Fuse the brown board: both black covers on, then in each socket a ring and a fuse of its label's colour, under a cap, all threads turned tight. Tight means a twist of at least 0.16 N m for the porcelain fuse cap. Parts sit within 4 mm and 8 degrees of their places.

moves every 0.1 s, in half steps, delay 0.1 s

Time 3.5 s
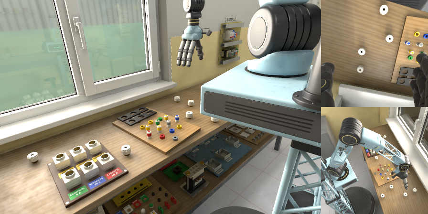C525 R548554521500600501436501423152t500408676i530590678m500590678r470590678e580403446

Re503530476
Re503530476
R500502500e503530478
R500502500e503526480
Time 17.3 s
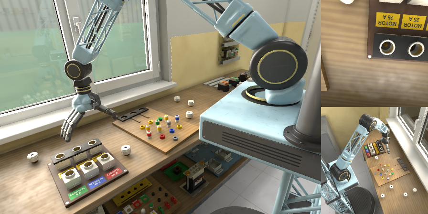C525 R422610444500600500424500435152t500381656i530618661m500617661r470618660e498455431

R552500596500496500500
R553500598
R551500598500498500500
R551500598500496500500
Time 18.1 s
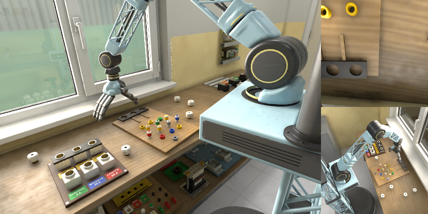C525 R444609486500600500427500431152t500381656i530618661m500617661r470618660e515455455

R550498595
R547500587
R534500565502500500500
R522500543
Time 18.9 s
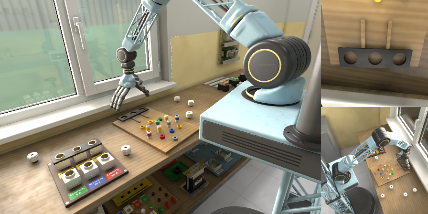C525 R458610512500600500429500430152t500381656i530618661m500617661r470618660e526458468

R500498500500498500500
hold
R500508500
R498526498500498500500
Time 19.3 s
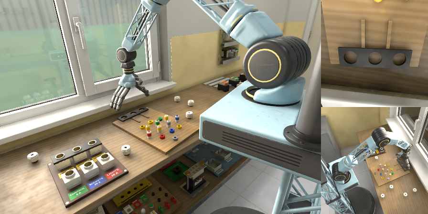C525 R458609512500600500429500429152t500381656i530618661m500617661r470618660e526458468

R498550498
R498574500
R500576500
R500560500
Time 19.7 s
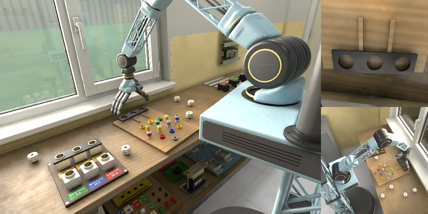C525 R458619512500600500430500429152t500381656i530618661m500617661r470618660e523464471

R500534498
hold
hold
hold
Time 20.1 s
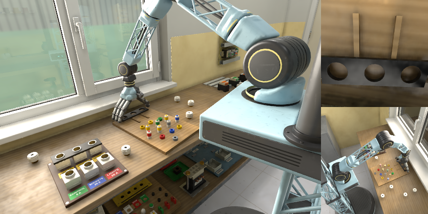C525 R457628512500600500430500429152t500381656i530618661m500617661r470618660e520470473

hold
hold
R500500498
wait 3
R500502500t500503503i500496502m500496502r500496502
R500504500t500507507i500492505m500492505r500492505
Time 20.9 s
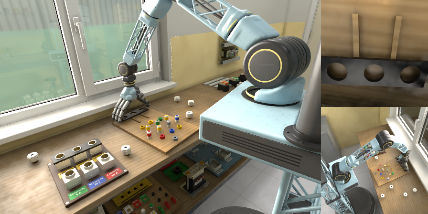C525 R457628511500600500430500429152t500381656i530617661m500617661r470618660e520469473

Rt500510509i500489507m500489507r500489507
Rt500512510i500489508m500489508r500489508
Rt500504503i500499501m500499501r500499500
Rt500506504i500499500m500499500r500500499
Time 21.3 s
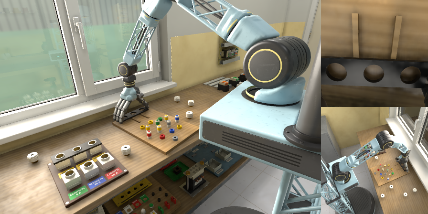C525 R457628511500600500430500429152t500388663i530609667m500609667r470608667e519470473

Rt500510506i500496501m500496501r500498500
R500498498t500511507i500494503m500493503r500495502
R500486498t500513508i500492505m500491505r500493504
R498472498t500512507i500492505
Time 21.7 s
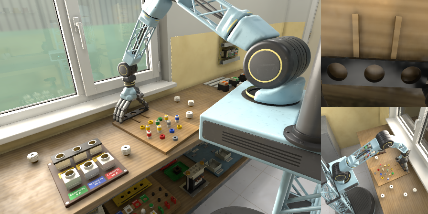C525 R458628511500600500430500429152t500389664i530609666m500609665r470609666e519470473

R496448485
R491434464
R484442435
R481460413500502498500
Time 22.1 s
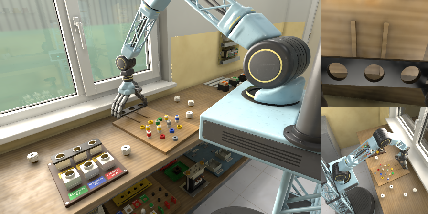C525 R456617506499600500430500429152t500389664i530609666m500609666r470608666e522462469

R477478402500504498500
R475488398
R476496396498502500500
R476498396498502500500e468482441
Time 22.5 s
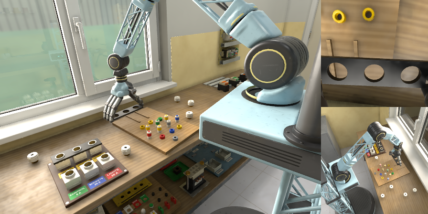C525 R451613485500600501429501430152t500389664i530609666m500609666r470608666e518454457

R476500396498504500500e468484439
R476498396e470484441
R477498398500502500500t500511506r500493504e471486444
R478500396500502500500e471490442
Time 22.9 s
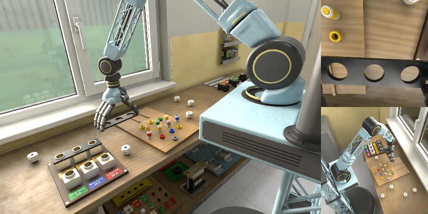C525 R445613460500600500427500432152t500389664i530609666m500609666r470608666e509449441

R476500396500502500500e473492442
R475498398500504500500
R475498398
R478500396498502500500
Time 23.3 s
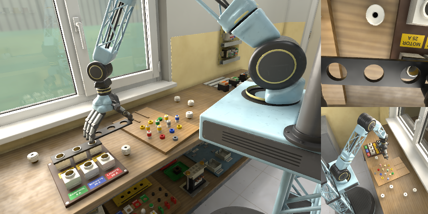C525 R440613440500600501425500434152t500388663i530608667m500608666r470607667e505448431

R478500396498502500500
R478500396
R476500396500502500500
R476500396500504500500
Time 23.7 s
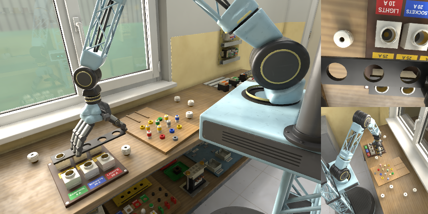C525 R435613418500600500424500435152t500388663i530608667m500608666r470607667e500448418

R477498402
R480498411
R485500431
R490500452
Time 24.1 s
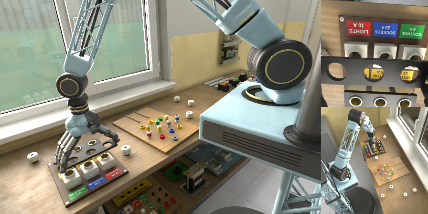C525 R430613396500600500423500436152t500388663i530608667m500608666r470607667e495449403

R493498477
hold
hold
R502500502500502500500
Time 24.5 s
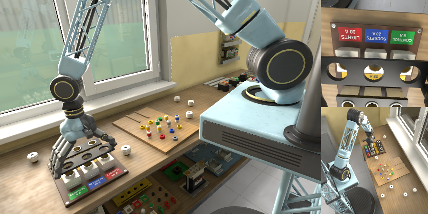C525 R429613393500600500423500436152t500388663i530608667m500608666r470607667e495449401

hold
hold
R498514500500500502500
R496530499t500510506i500494503m500492504
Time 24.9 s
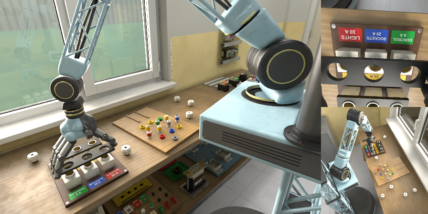C525 R429613393500600500423500437152t500388663i530608667m500608666r470607667e495449401

R496538497502502502500
R498532500
R502526498500500500500
R502520500
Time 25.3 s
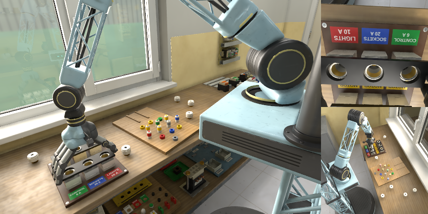C525 R429621393499600501422500437152t500388663i530608667m500607667r470607667e491453399

R502512500
hold
hold
hold
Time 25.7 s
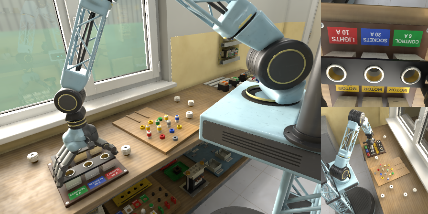C525 R429623393499600500422500437152t500388663i530608667m500608666r470607667e489455400

Rt500505503i500497501m500496502r500497501
Rt500501500i500500501m500500501r500500501
Rt500499500i500501500m500501500r500501500
R500498500t500499499i500501499m500501499r500501499
Rt500499499
R500496500t500499498i500501498m500501498r500501498
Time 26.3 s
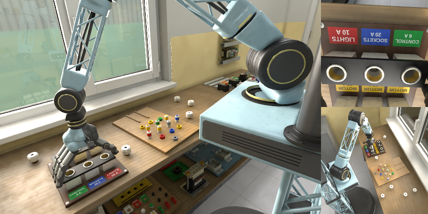C525 R429623393499600500422500437152t500387662i530609666m500609666r470609666e489455400

R500482500t500495495i500506497m500505497r500506497
R502466502498500498500t500493493i500509495m500509495r500509495
R509446509t500494495
R518438519t500497497r500505497
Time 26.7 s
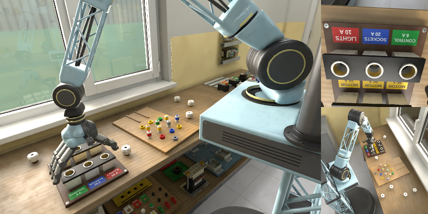C525 R429618393500600500422500437152t500382657i530616662m500616662r470615662e491453400

R525454526
R525480526
R514498516
R505500507
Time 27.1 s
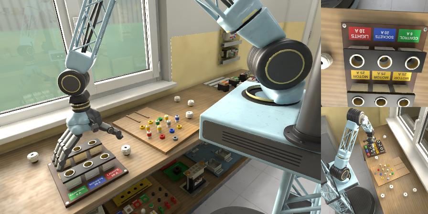C525 R434610398500600500422500437152t500380655i530618660m500618660r470619660e498445404

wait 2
Rt500500501
Rt500504504i500502499m500497503r500501500
Rt500512511i500503499m500488509r500503499
Rt500521517i500501501m500478515r500501501
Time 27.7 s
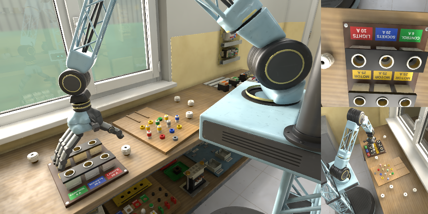C525 R434610398500600500422500437152t500381656i530619660m500618661r470619660e499445404

Rt500523517i500503498m500476515r500501500
Rt500519512m500482510r500503498
Ri500504497
Ri500502499
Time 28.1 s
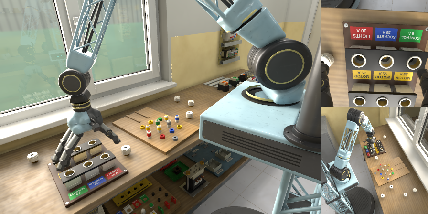C525 R434610398500600500422500437152t500402673i530622659m500594676r470622659e499445404

Ri500501499
R502500502t500503500m500497500
R510500513500502500500t500505500m500494500
R520498531500504500500t500508500m500491500
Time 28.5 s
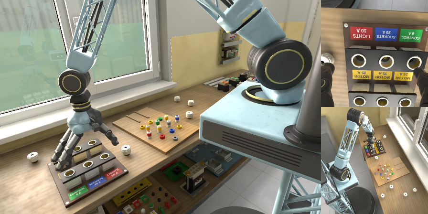C525 R434610399500600500422500437152t500408676i530624657m500590678r470625657e499445404

R533498557500508500500t500510500m500490500
R544498579500512500500t500511500m500490500
R553500590500516500500t500510500m500490500
R554500594500520500500t500508500m500489500
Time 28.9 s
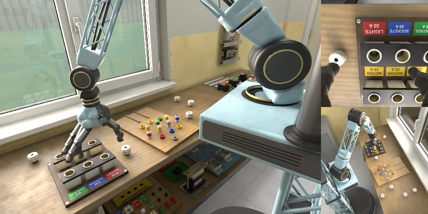C525 R441610409500600500419500441136t500419676i530624657m500578678r470625657e502443410

R556500594500520500500t500506500m500489500
R556500596500520500500t500506500m500489500
R556498594500522500500t500506499m500489500
R556498594502524500500t500507499m500488500
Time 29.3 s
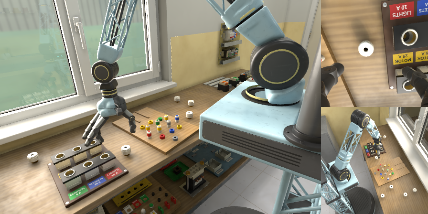C525 R452610430500600500411499454115t500427676i530624657m500565678r470625657e509440421

R554500594502522498500t500508499m500488500
R556500594500522498500t500509500m500488500
R556500596500522500500t500509500m500488500e529498542
R556500594500522500500t500509500m500488500e529500540
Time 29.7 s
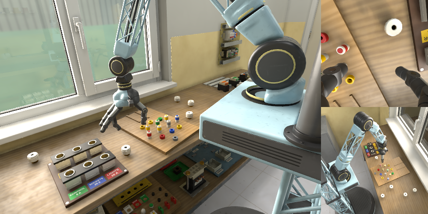C525 R464610450500600500405500469093t500435676i530624657m500551678r470625657e516439431

R554500592500520500500t500509500m500488500e530502544
R554502596500520498500t500510500m500488500e532504549
R554502592502518498500t500510500m500488500
R549504583502514500500t500510500m500495500
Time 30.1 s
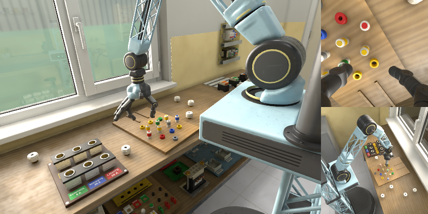C525 R476610470500600500401500485069t500445676i530624657m500537678r470625657e523439441

R536508561500510500500t500511500m500495500
R525510542500506500500t500512500m500497500
R511506520t500512500
Rt500512500
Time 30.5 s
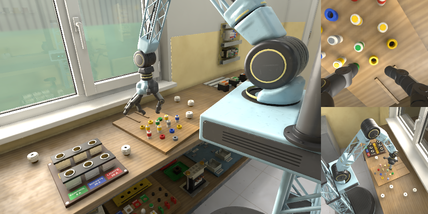C525 R485612484500600499400500493050t500457676i530624657m500530678r470625657e528441449

Rt500502500i500500501m500495499
Rt500510497i500498502m500482494r500495504
R500502500t500502500i500500501m500501500r500501500
R498514498t500503499m500501500r500501500
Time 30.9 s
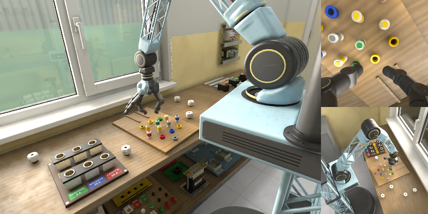C525 R485612485500600500400500493029t500467675i530624658m500519675r470622659e528441450

R498528498t500501501m500510503
R498546498
R498558498
R500552498
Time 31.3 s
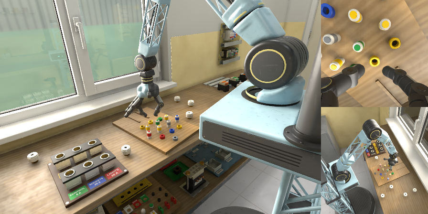C525 R485617485500600500400500493035t500469675i530625657m500527678r470624657e525445452

R500536500r500501499
R500518500
hold
Rr500502498
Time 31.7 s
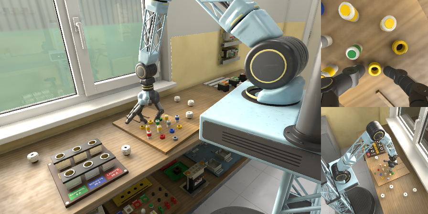C525 R485626484500600500400500493035t500469676i530625657m500528678r470623658e520451455

hold
Rt500501500m500499500
Rt500504500m500495500r500502498
R500502498500498500500
Rt500504500m500495500
Rt500504500m500495500
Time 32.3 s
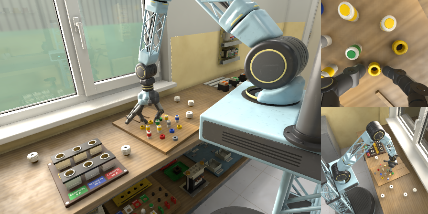C525 R485626484500600500400500492030t500471676i530625657m500525678r470622659e520451455

R498502500t500504500m500495500
Rt500505500m500495500
Rm500495500
R500502500t500502499m500497499r500502498
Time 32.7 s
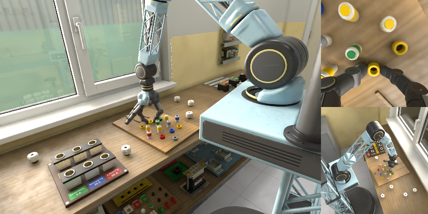C525 R484626484500600500400500492023t500474676i530625657m500520678r470622659e520451455

Rt500504498i500496504m500493497r500499501
Ri500493506r500495504
R500498500t500505499i500493506m500492498r500493506
R500484500i500492506m500493498r500493506
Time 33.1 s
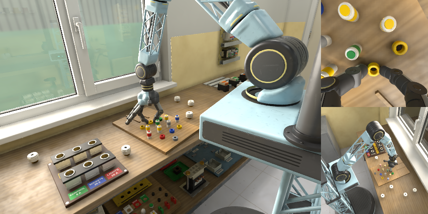C525 R484626484500600500400500492021t500475675i530622660m500519678r470620661e520451455

R500466500i500492506r500493505
R497440496i500492506r500496503
R487422488i500492505r500498501
R462432467
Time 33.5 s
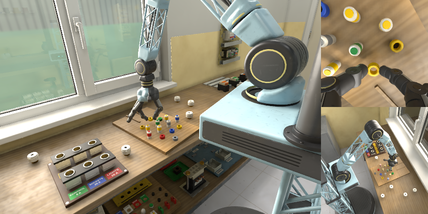C525 R484619484500600500400500492021t500475676i530612667m500519678r470609669e524446452

R439454445
R422478433i500495503
R420488431i500494503
R420496431500498500500
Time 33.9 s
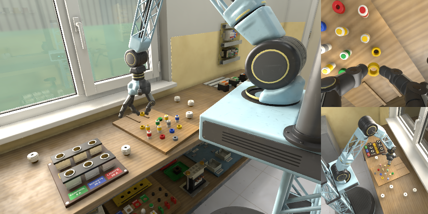C525 R473608474500600500400500492021t500475676i530606671m500519678r470606672e522440441

R420500431
R421502429
R421500429
R420498431
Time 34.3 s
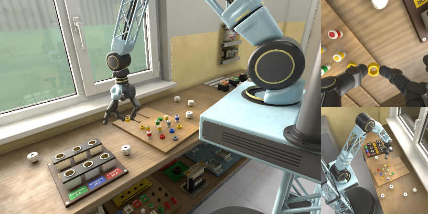C525 R456608459500600500400500491021t500475676i530600673m500519678r470606672e513442432

R421500429
R421500429498498502500
R420500431
R424500435
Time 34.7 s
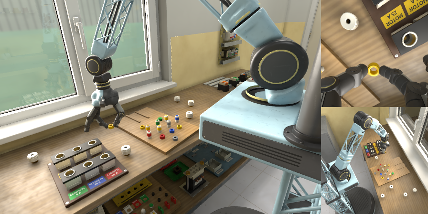C525 R438607444500600500400500491021t500475676i530600673m500519678r470606672e504445423

R430500438
R446500450e471518462
R466500469e480512471
R484498486e490506487
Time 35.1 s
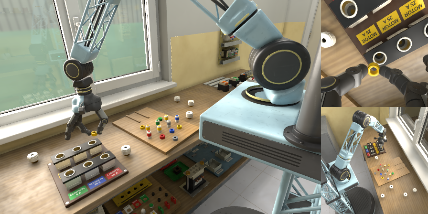C525 R423608430500600500400500490021t500475676i530600673m500519678r470606672e496451413

Re498502498
R500500500
hold
R500502500
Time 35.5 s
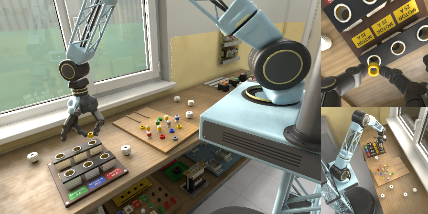C525 R422607429500600500400499490021t500475676i530600673m500519678r470606672e495451413

R502510500
R500522500
R500532500
R500534500
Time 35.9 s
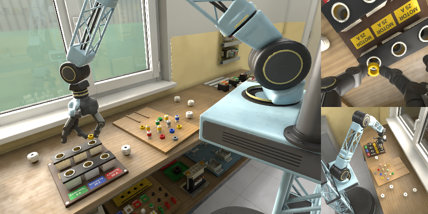C525 R421611429499600499400499490021t500475676i530600673m500519678r470606672e494452413

R500528500502500500500
R500520500
R500510500
hold
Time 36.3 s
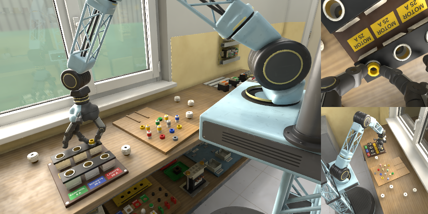C525 R421616429500600500400500490021t500475676i530600673m500519678r470606672e491456413

hold
R500500500
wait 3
R502500500500498500500t500503499m500496499r500503498
R502502500t500501500m500499500r500501500
Rt500499500m500501500
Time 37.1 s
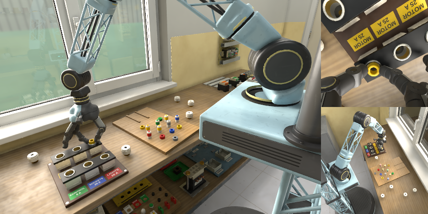C525 R421616429500600500401500490021t500475676i530600673m500519678r470606672e491456413

hold
Rt500498500m500501500r500500501
Rt500498500r500501500
Rt500494500i500502499m500504499
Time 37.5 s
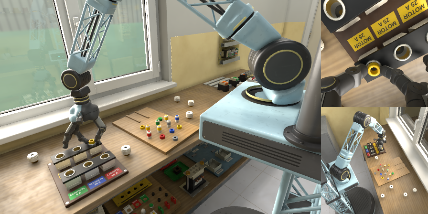C525 R421616429500600500401500489023t500475676i530600673m500521678r470606671e491456413

R502498500t500492500i500512493m500509499r500509494
R504486503t500491500i500516490m500508500r500510493
R511472510500498500500t500495500i500516489m500505500r500510493
R533464527t500501500i500513490m500501500r500508493
